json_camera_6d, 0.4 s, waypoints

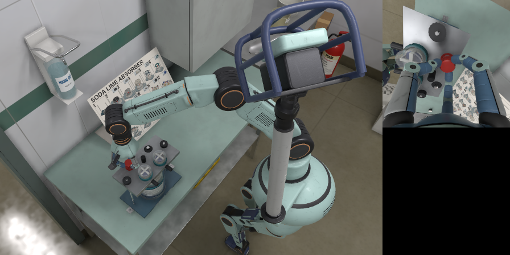R -224 126 1206, 0 60 80, -66 -60 45, 25, tips 0 -19 146, 23 6 146, -12 14 145. Base. Camera 1283, 0 -60 -80
{"arm": {"position": [-0.224, 0.126, 1.206], "rotation": [-0.750, 0.532, -0.394, -0.662, -0.602, 0.447], "gripper": 0.025, "thumb": [0.000, -0.019, 0.146], "index": [0.023, 0.006, 0.146], "middle": [-0.012, 0.014, 0.145]}, "base": [0.000, 0.000, 0.000]}

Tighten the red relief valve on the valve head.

{"arm": {"position": [-0.225, 0.126, 1.206], "rotation": [-0.611, 0.637, -0.470, -0.792, -0.492, 0.363], "gripper": 0.000, "thumb": [0.000, -0.012, 0.142], "index": [0.009, 0.005, 0.141], "middle": [-0.007, 0.004, 0.141]}, "base": [0.000, 0.000, 0.000]}
